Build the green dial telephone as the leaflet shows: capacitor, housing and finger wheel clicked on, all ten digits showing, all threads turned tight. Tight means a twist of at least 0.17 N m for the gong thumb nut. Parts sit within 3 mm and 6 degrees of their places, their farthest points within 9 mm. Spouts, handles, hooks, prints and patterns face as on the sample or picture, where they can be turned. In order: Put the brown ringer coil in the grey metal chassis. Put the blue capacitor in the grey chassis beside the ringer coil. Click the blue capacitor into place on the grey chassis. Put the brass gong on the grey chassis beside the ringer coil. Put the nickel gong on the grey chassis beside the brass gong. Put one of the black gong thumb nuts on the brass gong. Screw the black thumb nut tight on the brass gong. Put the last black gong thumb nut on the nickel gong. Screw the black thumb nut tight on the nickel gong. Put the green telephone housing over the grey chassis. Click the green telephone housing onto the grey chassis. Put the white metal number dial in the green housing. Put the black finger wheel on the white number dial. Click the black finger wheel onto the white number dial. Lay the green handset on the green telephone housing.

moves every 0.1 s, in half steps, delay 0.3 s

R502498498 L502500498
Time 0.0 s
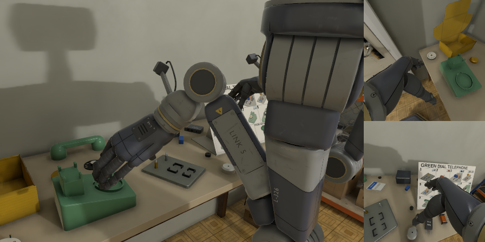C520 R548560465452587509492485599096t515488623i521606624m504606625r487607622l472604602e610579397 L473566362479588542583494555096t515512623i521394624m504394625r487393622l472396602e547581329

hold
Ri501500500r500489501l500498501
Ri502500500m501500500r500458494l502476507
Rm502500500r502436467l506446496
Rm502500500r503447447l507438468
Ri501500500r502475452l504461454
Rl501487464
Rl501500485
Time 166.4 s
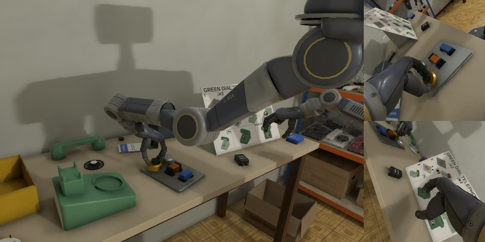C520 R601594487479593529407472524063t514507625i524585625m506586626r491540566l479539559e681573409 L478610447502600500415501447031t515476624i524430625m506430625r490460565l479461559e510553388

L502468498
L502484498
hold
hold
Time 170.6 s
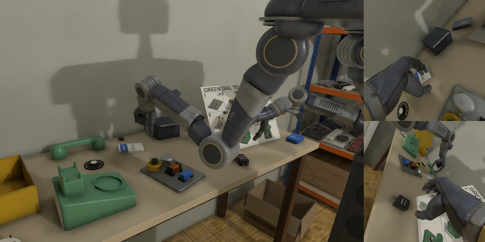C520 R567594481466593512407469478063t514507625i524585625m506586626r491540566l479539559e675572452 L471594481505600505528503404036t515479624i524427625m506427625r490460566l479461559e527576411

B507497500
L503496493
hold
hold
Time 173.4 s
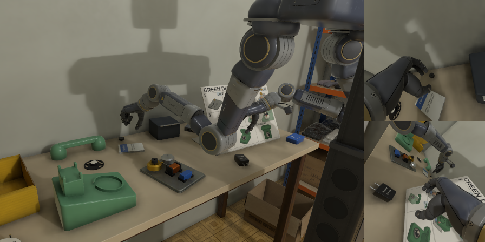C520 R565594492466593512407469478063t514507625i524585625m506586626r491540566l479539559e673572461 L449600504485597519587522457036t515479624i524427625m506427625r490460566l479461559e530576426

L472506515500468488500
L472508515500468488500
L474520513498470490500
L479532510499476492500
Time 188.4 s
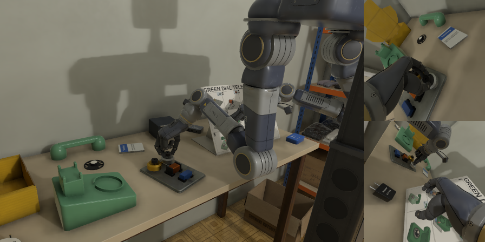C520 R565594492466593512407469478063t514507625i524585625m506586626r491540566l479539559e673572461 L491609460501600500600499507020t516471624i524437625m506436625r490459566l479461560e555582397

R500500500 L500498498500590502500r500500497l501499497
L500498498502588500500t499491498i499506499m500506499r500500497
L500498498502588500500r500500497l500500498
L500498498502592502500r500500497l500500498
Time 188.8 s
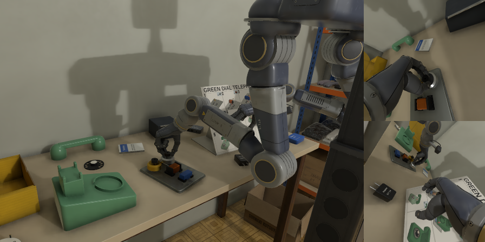C520 R565594492466593512407469478063t514507625i524585625m506586626r491540566l479539559e673572461 L491609460500600499585499447018t516469623i523437625m506436625r490460563l479461557e562580390

L500498498500596502500t499490497m500506498l500500498
L500498498500600500500r500499497l500499498
L500498498500598500500t499493498i500503499m500504498r500500499l500500499
L500498500500580500500t500498500i500501500m500501500r500500501l500500501
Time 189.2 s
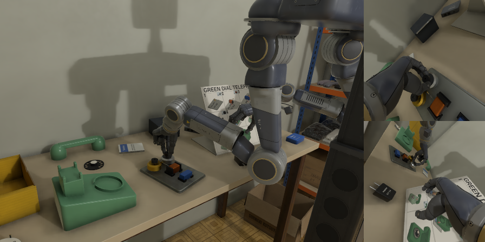C520 R565594492466593512407469478063t514507625i524585625m506586626r491540566l479539559e673573461 L491609460500600500522500402017t516470624i523438625m506437625r490460559l479460554e558582400

L500498500500552500500t500501500i500499500m500499500
L500498498500504500500t500502500i500497500m500497500
L502498498500460500500t499502500i500496500m500496500
L502500500500426500500
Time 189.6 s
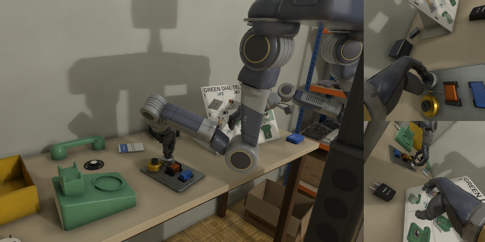C520 R565594492466593512407469478063t514507625i524585625m506586626r491540566l479539559e673572461 L491609460500600501464501407019t517471624i523437625m506437625r490460559l479460554e545582413

L502500500500406498500m500497500r500500501l500501501
L502498498500400500500i500498500r500500503l500500502
L502498498500400502500t499501500r500500504l500500502
L502498500500406500500r500500504l500500502
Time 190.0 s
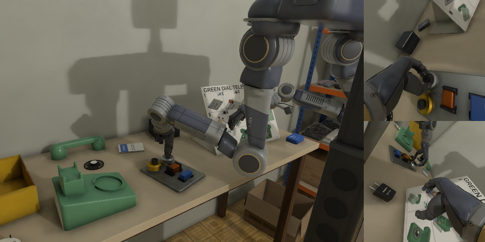C520 R565594492466593512407469478063t514507625i524585625m506586626r491540566l479539559e673572461 L491609460500600500503500400025t516473624i523434625m506434625r490459559l478460554e552582406

L500498500502412500500l500500502e517492472
L500500500500412502500r500500502
L502500500500412500500r500500502l500500502
L502500500500412500500
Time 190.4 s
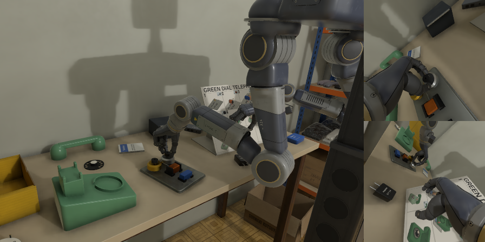C520 R565594492466593512407469478063t514507625i524585625m506586626r491540566l479539559e673573461 L491609459501600500570499428027t515474624i523432625m506432625r491460564l478460556e562580391

L500500498500404500500l501501502
L498498500500404500500t500495500i500505500m500505500
L498498500500422500500
L500498498500452500500i500505500
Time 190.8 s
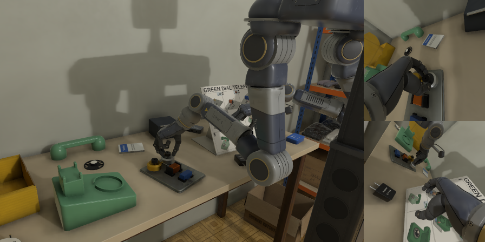C520 R565594492466593512407469478063t514507625i524585625m506586626r491540566l479539559e673573461 L491609460500600500599500488027t515474624i523432625m506432625r490460566l478460559e560581392

L501498496500500500500t500497499i500501499m500500499
L501500496500544500500t501492498i500502499m500502499r499500498l500499498
L502500498500576500500t502488496i499504498m500504498r500500497l501500497
L502500498500594500500t501489497
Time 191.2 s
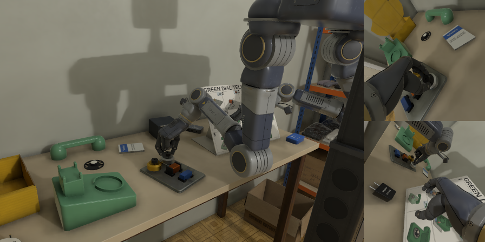C520 R565594492466593512407469478063t514507625i524585625m506586626r491540566l479539559e673572461 L491608460499600501594500534020t514471625i524436626m506436625r491460566l479461560e551582403

L500500498500596500500t500489497i499506498m500505498r500500497l501500497
L500498498500594500500r500500497
L500498498500590502500l500500498
L500498500502588502500t498490498r500500497l500500498
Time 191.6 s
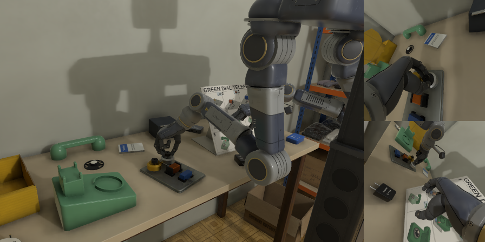C520 R565594492466593512407469478063t514507625i524585625m506586626r491540566l479539559e673572461 L491609460501600500594499467017t517469624i523436625m506437624r491460563l479461557e561580391

L500498500502588500500
L500498500500592500500t498490497i499506499m500504499r500500497l500499498
L500500500500596502500
L500500500500600502500
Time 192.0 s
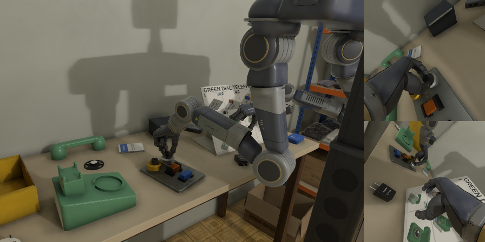C520 R565594492466593512407469478063t514507625i524585625m506586626r491540566l479539559e673573461 L491609459501600500560500420017t516469624i524436625m506437624r491460560l479461554e563580392

L500498500500596500500t499489497r499499499l500499499
L500498500500578500500
L502498500500552500500
L502498500500524500500r500499499l500499499
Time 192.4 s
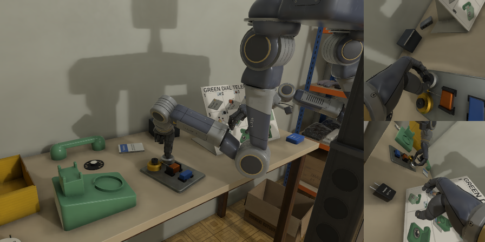C520 R565594492466593512407469478063t514507625i524585625m506586626r491540566l479539559e673572461 L491609460499600500482500402017t516469624i523437625m506437625r490460558l479460552e549582408

hold
hold
Lt498491497i500504499m500503499r500499499
Lt499495498i500502499m500502499
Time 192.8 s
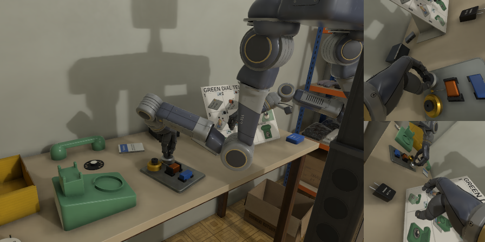C520 R565594492466593512407469478063t514507625i524585625m506586626r491540566l479539559e673572461 L491609459500600501460501409017t516469624i523437625m506437625r490459557l478459552e544582413

L502500502498502498500t500499500i500501500m500501500r500500501
L502500502498494498500t500501500i500499500m500499500r500501501
L502500500498472500500t500502500i500497500m500497500
L502500500498446500500t500502500i500496500m500496500
L502500498500420500500
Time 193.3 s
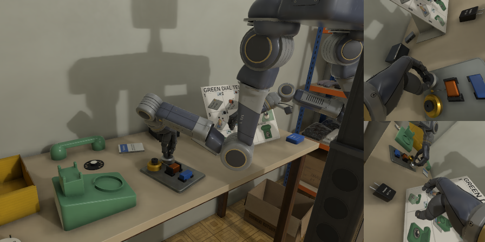C520 R565594492466593512407469478063t514507625i524585625m506586626r491540566l479539559e673572461 L491609460500600500460500408019t516471624i524437625m506437625r490458557l478458551e544581413

L502500498500404502500
L502498498500400502500l500500501
L502498500500402502500m500499500r500501504l500501501
L502498500500406502500t499501500l501502505
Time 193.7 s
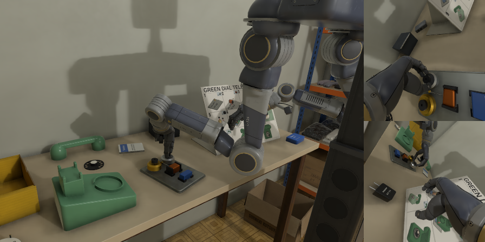C520 R565594492466593512407469478063t514507625i524585625m506586626r491540566l479539559e673572461 L491609460501600499497499400025t516474624i524433625m506434625r490459557l478458551e552582406

L502498500500412502500i500499500r500499505l500501503
L502500500500412502500r500500505l501501506
L500500500500410500500r500500504l500501504
L500500498500406500500r500501503
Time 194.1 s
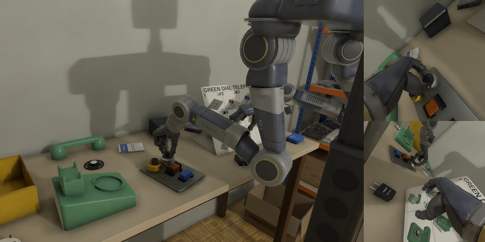C520 R565594492466593512407469478063t514507625i524585625m506586626r491540566l479539559e673573461 L491609460501600499572499431026t516474624i524433625m506433625r490460560l478460554e563580391

L498498498500400502500r500500502
L500498498500408502500t500495500i500504500m500504500l500500501
L500498498500428500500
Lt500495500i500504500
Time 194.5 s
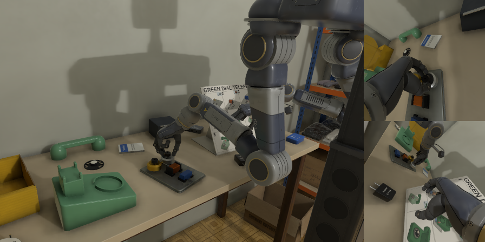C520 R565594492466593512407469478063t514507625i524585625m506586626r491540566l479539559e673573461 L491609460501600499600499493027t515474624i524432625m506433625r490460565l478461559e556582396

L502500498498514500500t500499500i500499500m500499500
L502500498500554500500t501495498i499501499m500502499r500500498l501500499
L502500498500584498500t500494498r500500497l501500497
L502498498500598498500t500494498m500503499
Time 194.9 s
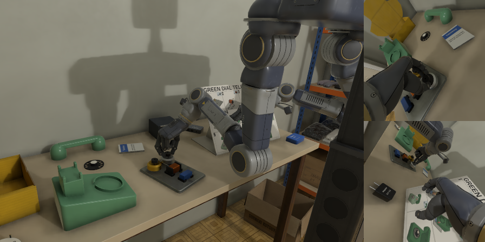C520 R565594492466593512407469478063t514507625i524585625m506586626r491540566l479539559e673572461 L491609460500600500595500532020t515470625i524436625m506435625r490460566l478461559e552582401

L500498498502596500500t499494499i500502500m500503499r500500497
L500498498502592502500t499493498i500503500m500504499r500500497l501500498
L500498498502588502500t499492498i500504500m500504499l501499498
L498498498502586500500t499491497i500503499m500505498r500500497l501499498
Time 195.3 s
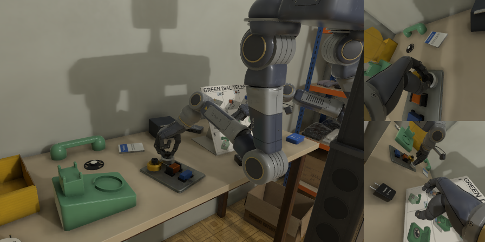C520 R565594492466593512407469478063t514507625i524585625m506586626r491540566l479539559e673572461 L491609460501600498598498478018t516468624i523436624m506435625r490460564l479461557e559581393

L498498498500590500500r500500497l500500498
L498498500500594500500t499489497i500504499m500506498l500500498
L498498500502598500500r500499497l500500498
L498498500502602498500m500505499r500500498
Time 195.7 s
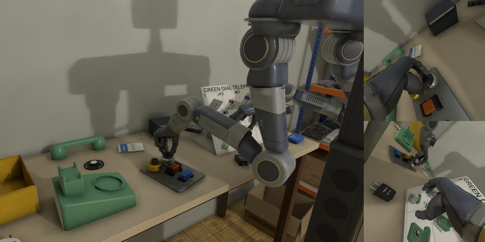C520 R565594492466593512407469478063t514507625i524585625m506586626r491540566l479539559e673573461 L491609460501600499562499422017t516468624i523437625m506436625r490460561l480460555e563580392

L500498500500590498500t499495499i499501500m500502500r500500499
L500498502500570500500t500500499i500499500m500499500r500501501l500500501
L500498502500530500500t500501500i500498500m500498500
L500498500500482498500t499502500i500497500m500497500
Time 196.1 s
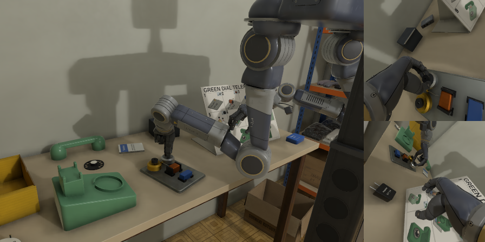C520 R565594492466593512407469478063t514507625i524585625m506586626r491540566l479539559e673572461 L491609460500600499485499401017t517469624i524438625m506437625r491459557l479460552e548582410

L502498498498442498500t498500500
L504500497498414500500i500499500
L504500499500400502500
L504498499500400502500
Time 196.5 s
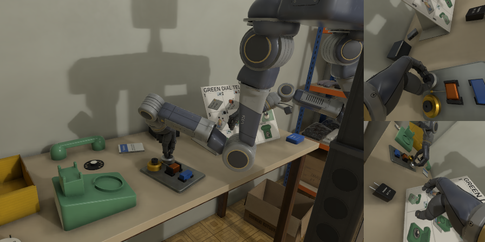C520 R565594492466593512407469478063t514507625i524585625m506586626r491540566l479539559e673572461 L491609460500600500471500404021t518472624i524436625m506435625r491460558l479460553e546582411

L502498500500404502500t500499499
L502500500500408502500t500500499r500500501
L502500500500412500500t500502500i500499500m500499500r500500502l500500502
L500498500500412500500i500498500
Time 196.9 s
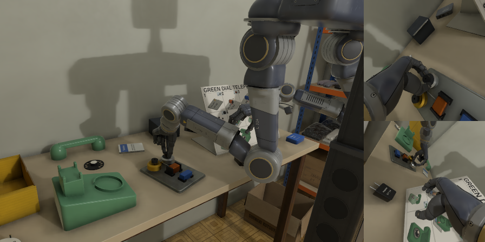C520 R565594492466593512407469478063t514507625i524585625m506586626r491540566l479539559e673572461 L491609460501600499541499409023t516472624i524435625m506434625r491460559l479460553e560581396

L500500500500410502500t499502501r500500502
L500500500500404502500m500499500r500500502l500500502
L500498498500400500500t499499500i500501500m500502500r499499505l500501505
L500498498498414500500t499495500i500503500m500504500
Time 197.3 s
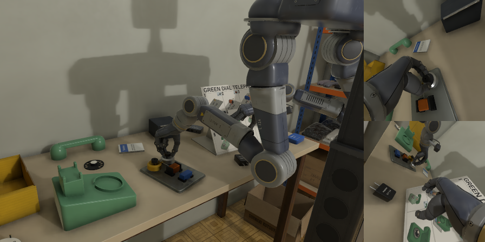C520 R565594492466593512407469478063t514507625i524585625m506586626r491540566l479539559e673573461 L491609460501600499593499463025t516473624i524434625m506433625r491460560l479460555e560580392

L500498498498436500500
L500498498500480500500t500496500i500503500m500503500
L502500498500526500500t501498499i500499500m500501499l501500500
L501500496500566498500t501493498i499501500m500503499r500500498l501499498
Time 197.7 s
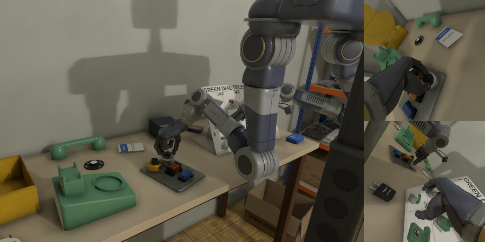C520 R565594492466593512407469478063t514507625i524585625m506586626r491540566l479539559e673573461 L491609460500600499596500529022t515471624i524435625m506435625r490460565l478461559e551582403

L502500498500592498500t501490497i499503499m500504498r500500497
L500500500502596500500t500489497m500504498l501500497
L500498500502592500500i500505498m500504498r500500497l501500497
L500498500500590500500t500489497i500505499m500505499r500500497
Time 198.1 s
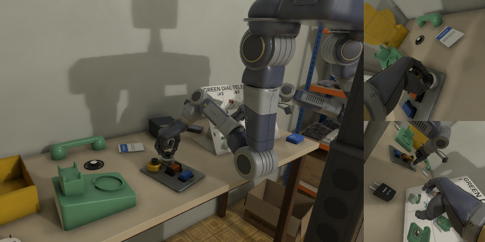C520 R565594492466593512407469478063t514507625i524585625m506586626r491540566l479539559e673572461 L491609460501600499600499501019t516469624i523435625m506436625r490459565l479461559e558581394

L500498500500588502500l500500498
L500498500502588500500r500500497l500500498
L502500500502592500500
L502500502502596500500t499489497r500499497l500499498
